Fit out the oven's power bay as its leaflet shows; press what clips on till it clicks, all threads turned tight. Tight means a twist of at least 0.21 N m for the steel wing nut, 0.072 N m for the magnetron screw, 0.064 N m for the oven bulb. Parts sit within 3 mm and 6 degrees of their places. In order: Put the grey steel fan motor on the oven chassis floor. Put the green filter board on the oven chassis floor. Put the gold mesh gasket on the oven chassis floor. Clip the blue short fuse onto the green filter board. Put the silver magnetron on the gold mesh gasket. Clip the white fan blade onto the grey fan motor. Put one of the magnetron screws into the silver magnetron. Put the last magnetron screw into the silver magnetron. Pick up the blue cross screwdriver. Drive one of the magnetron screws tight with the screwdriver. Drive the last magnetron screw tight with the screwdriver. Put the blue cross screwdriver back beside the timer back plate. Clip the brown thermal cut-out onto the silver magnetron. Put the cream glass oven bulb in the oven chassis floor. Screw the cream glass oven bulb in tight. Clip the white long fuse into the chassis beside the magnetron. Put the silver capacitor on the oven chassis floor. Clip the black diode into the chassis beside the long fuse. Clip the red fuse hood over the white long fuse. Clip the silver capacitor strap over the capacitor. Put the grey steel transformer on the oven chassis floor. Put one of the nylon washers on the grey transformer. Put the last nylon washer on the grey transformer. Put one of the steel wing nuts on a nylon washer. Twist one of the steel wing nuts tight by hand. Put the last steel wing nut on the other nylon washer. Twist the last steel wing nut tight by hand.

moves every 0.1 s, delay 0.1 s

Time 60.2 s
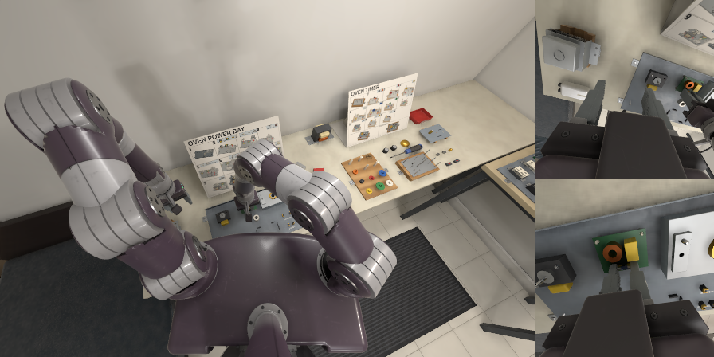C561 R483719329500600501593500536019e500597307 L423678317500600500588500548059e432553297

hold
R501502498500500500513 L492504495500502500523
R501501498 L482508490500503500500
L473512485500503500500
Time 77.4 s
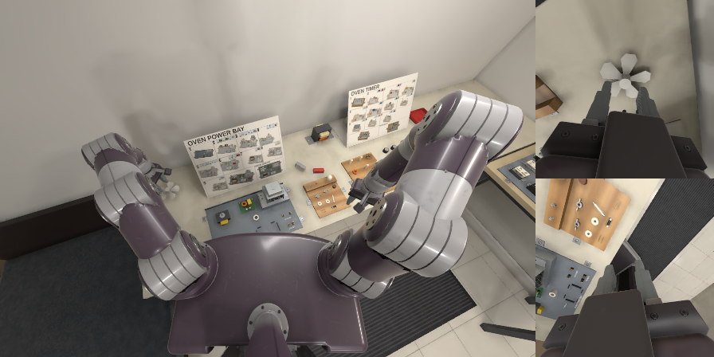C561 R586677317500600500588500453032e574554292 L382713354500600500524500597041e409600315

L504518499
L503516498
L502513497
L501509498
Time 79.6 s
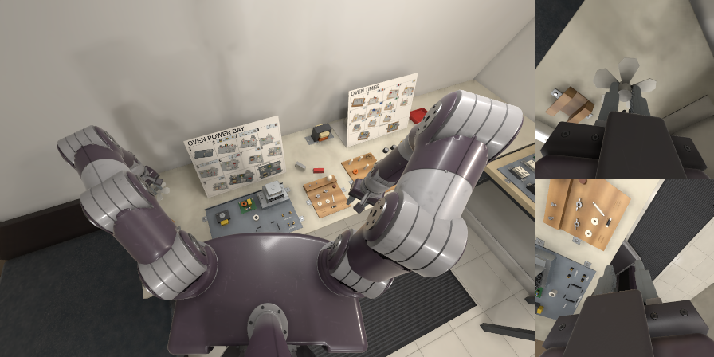C561 R586677317500600500588500453032e574554293 L380703344499600501553500585020e408589311

L499491493499505499500
hold
hold
L501500498
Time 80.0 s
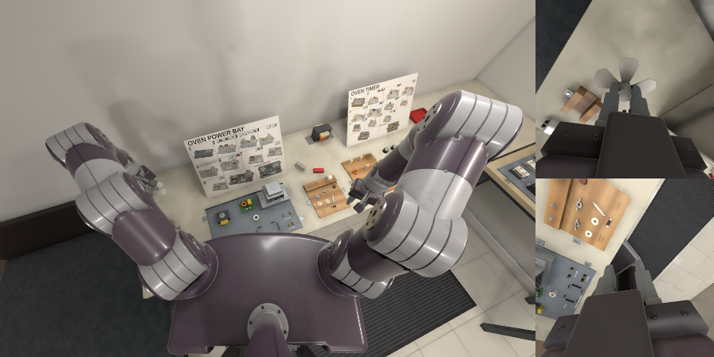C561 R586677317500600500588500453032e574554292 L380699342500600500559500581020e408584308

hold
B500495502
B501487506
B503477511
B504468516
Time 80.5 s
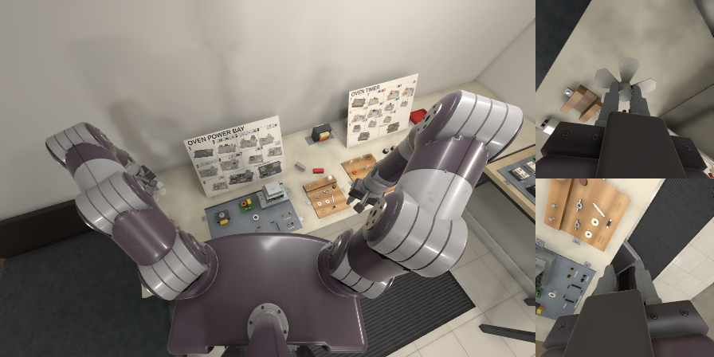C561 R587677317500600500588500453032e576554293 L381700342500600500559500581020e409584308

B505459520
B506452523
B506446526
B507441529
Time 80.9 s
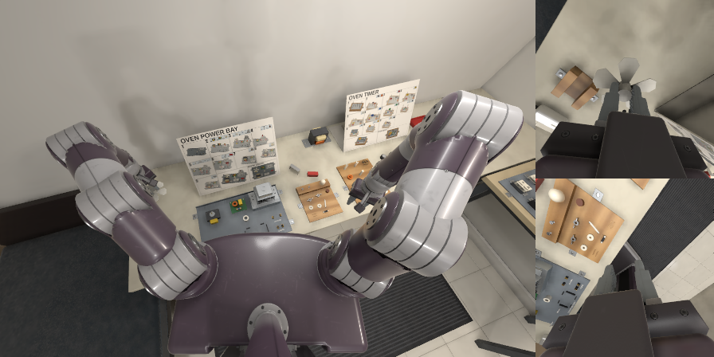C561 R587677317500600500588500453032e575554293 L381699342500600500559500581020e409584308

B508436532
B508433533
B509431533
B509432533
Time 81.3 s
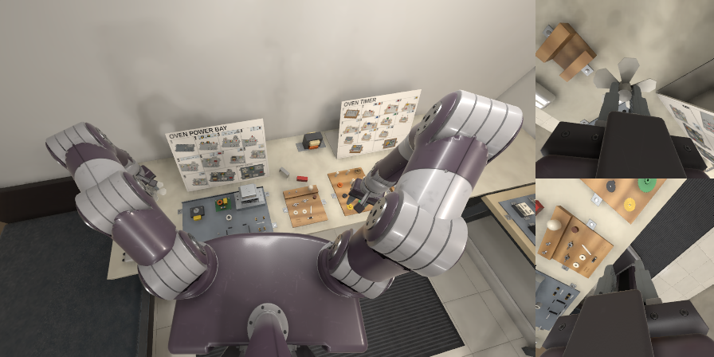C561 R586677318500600500588500453032e575554293 L380699342500600500559500581020e408584309

B508433533
B508436531
B508440529
B507445527
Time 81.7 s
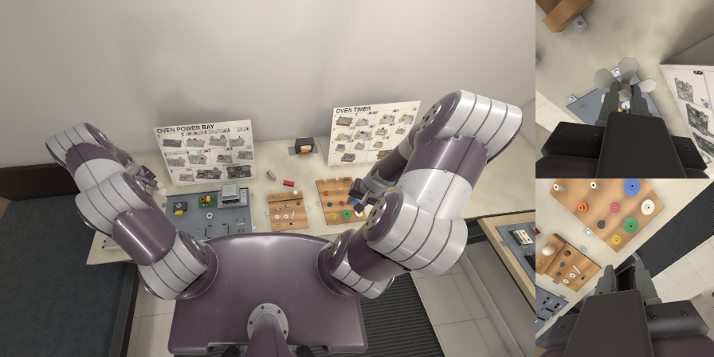C561 R586677318500600500588500453032e573554293 L380699342500600500559500581020e407584308

B506451524
B505458520
B503467516
B502476512
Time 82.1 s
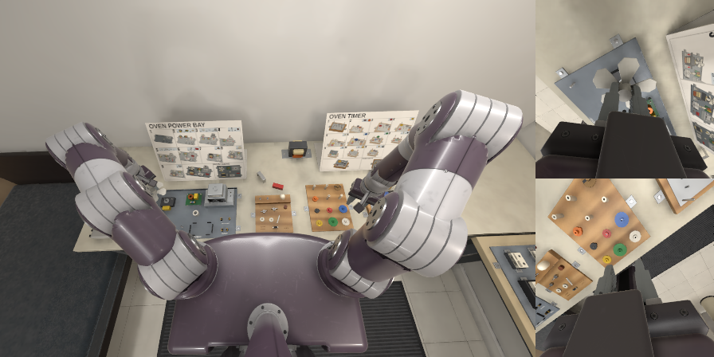C561 R585677317500600500588500453032e573554292 L379699342500600500559500581020e406584308

B502486507
B501494503
hold
hold
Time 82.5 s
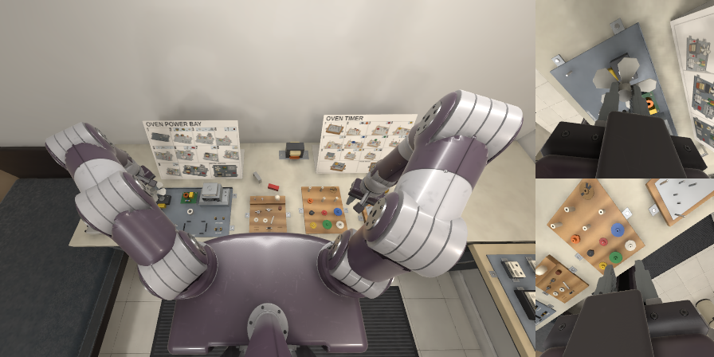C561 R585677317500600500588500453032e573554292 L379699342500600500559500581020e406584308

hold
hold
hold
hold
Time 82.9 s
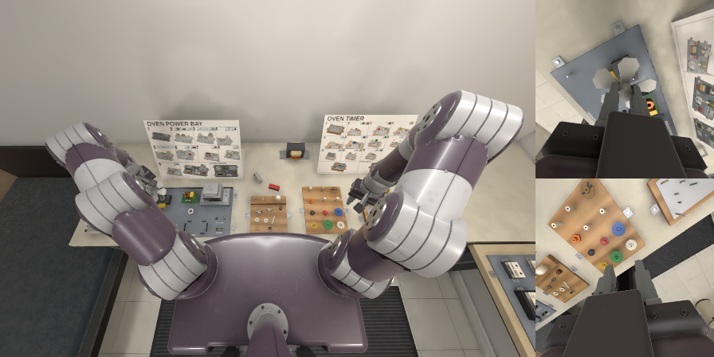C561 R586677317500600500588500453032e574554292 L380699342500600500559500581020e408584308

hold
L501502498
L500508496
L500515495
